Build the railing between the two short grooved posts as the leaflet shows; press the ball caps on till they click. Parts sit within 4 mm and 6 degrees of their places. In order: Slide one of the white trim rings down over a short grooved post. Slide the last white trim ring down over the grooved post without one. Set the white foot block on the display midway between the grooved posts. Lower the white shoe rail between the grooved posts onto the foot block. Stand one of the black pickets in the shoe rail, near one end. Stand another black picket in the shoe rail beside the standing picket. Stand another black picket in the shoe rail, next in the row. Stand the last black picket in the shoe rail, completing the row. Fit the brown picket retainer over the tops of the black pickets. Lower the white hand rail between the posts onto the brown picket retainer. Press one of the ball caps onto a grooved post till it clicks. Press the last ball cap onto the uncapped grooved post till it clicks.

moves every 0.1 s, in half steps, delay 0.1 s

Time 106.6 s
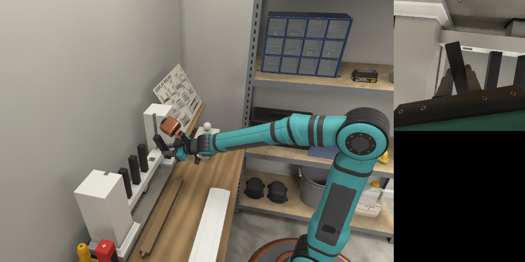C533 R461678492414537536474529408027

R422468509460492535500
R428480508463492531500
R443506507471494524500
R464522505480496516500
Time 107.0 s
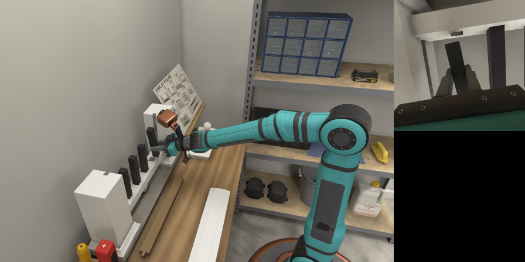C533 R450676493408528526475506403027

R482520503488498509500
hold
R500500500
hold
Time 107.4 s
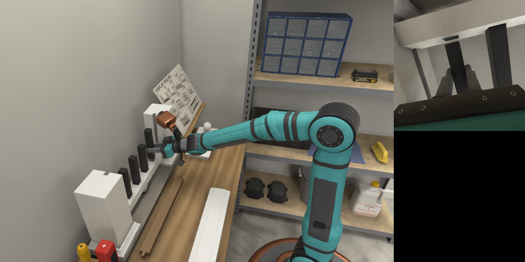C533 R447679493406526523476500403027

hold
R502502499
R503508501500498500500
R503516501
R503522501
R502528499500500500500
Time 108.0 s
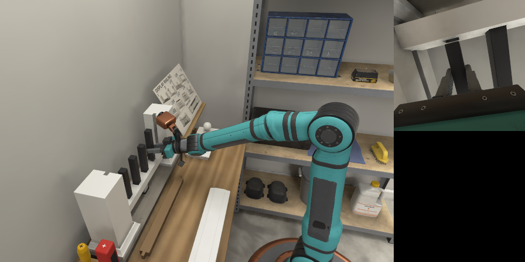C533 R447680494406526523476500403027

R502530499
R502528499
R502522499
hold
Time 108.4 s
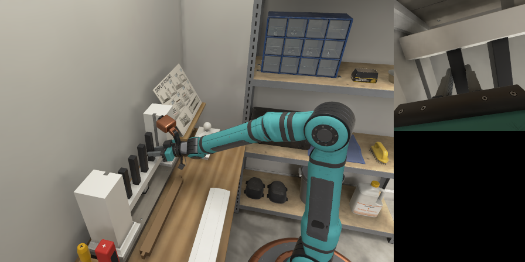C533 R447685494406526523476500403027

hold
hold
hold
R504500499500500500529
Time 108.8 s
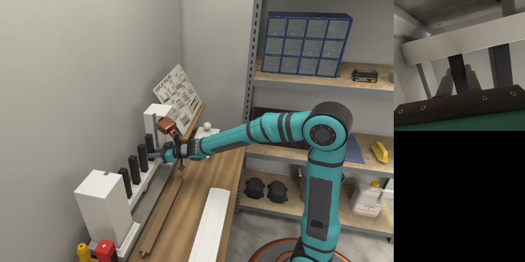C533 R447686494406526523476500403027

R506500498
hold
R511496496
R540492487495504498500
